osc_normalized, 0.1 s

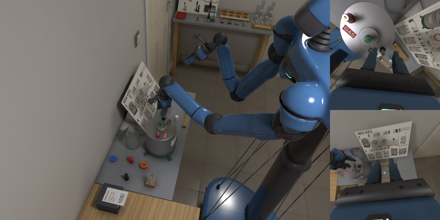R 509 -364 461, 71 4 -71, 5 -100 -1, 24. L 600 -120 274, 11 -5 -99, 62 -78 11, 42. Base. Camera 375 863 1355, 14 -67 -73, -97 -23 2

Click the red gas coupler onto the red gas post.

[0.000, 0.000, 0.000, 0.000, 0.000, 0.000, 0.50, 0.035, 0.031, 0.061, -0.088, -0.072, 0.264, 0.11, 0.000, 0.000, 0.000]
